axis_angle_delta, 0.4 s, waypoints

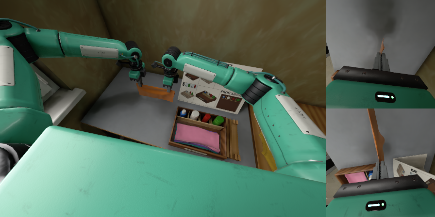R 568 70 163, 0 1 -100, 100 -7 0, 2. L 581 254 162, -1 0 -100, 100 -8 -1, 2. Base. Head 12 57. Camera 125 16 656, 52 11 -84, 20 -98 0

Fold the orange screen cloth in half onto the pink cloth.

right position: -2.6 -0.5 4.6; rotation: -0.29 0.51 -0.81 0.6; gripper: 0.2
left position: -2.6 -0.4 4.5; rotation: 0.18 0.36 -0.91 0.3; gripper: 0.1
base: 0.0 0.0 0.0
head: -0.1 0.0
